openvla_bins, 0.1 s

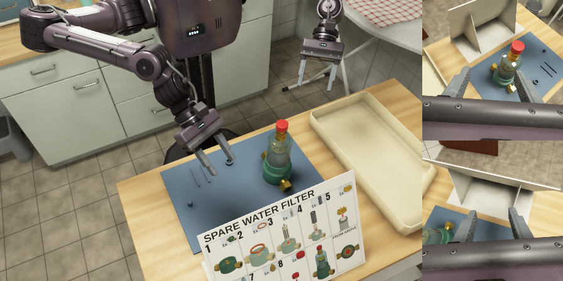R 25 54 880, 54 81 21, -71 58 -40, 50. L 289 -156 1028, -20 98 4, -95 -21 25, 70. Base. Camera 1046, -7 -62 -78

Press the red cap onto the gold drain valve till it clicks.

done
